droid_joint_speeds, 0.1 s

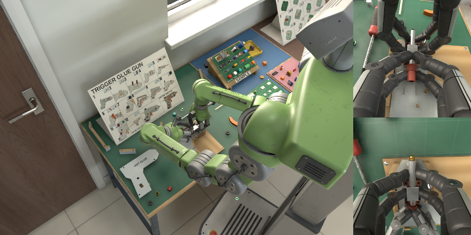R joints -13 -23 58 57 38 -109 -116, 437 -100 786, 1 5 -100, -96 26 1, 5, tips 18 -10 146, 18 11 146, -18 16 146, -18 -14 146. L joints -7 11 17 49 89 -112 25, 452 -46 796, -25 -77 -59, -96 26 7, 0, tips 18 6 146, 18 -7 146, -18 -12 146, -18 11 146. Torso joints 755. Base. Camera 14 621 2009, 35 -46 -81, -80 -60 0

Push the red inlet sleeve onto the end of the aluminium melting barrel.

[0.00, 0.00, 0.00, 0.00, 0.00, 0.00, 0.00, 1.00, 0.000, 0.000, 0.000, 0.000, 0.000, 0.000, 0.000, 0.000, 0.000, 0.000, 0.000, 0.000, 0.00, 0.00, 0.00, 0.00, 0.00, 0.00, 0.00, 1.00, 0.000, 0.000, 0.000, 0.000, 0.000, 0.000, 0.000, 0.000, 0.000, 0.000, 0.000, 0.000, 0.000, 0.000, 0.000, 0.00]
